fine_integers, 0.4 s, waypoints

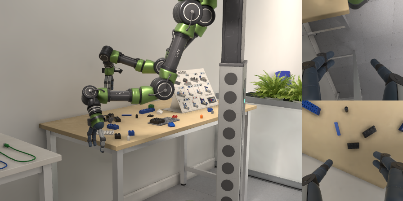R 653 -144 963, 0 0 -100, -18 98 0, 97, tips 0 -58 145, 12 57 146, -12 57 146. L 427 510 802, 0 0 -100, -77 64 0, 88, tips 0 53 145, 12 -52 146, -12 -52 146. Base. Camera -321 2029 1310, 30 -94 -17, -95 -31 0
65258,-14423,96276,2864,-31245,-28,9734,0,-5774,14547,1151,5672,14648,-1151,5669,14649,42666,51017,80188,13319,-28450,-3,8756,0,5295,14541,1151,-5174,14640,-1152,-5167,14644,0,0,0

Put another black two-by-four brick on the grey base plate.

65293,-14103,84556,2994,-31261,-30,9762,0,-5798,14544,1152,5686,14642,-1152,5684,14642,42674,51012,80162,13316,-28444,-8,8839,0,5327,14487,1152,-5184,14632,-1152,-5177,14636,7,4,2
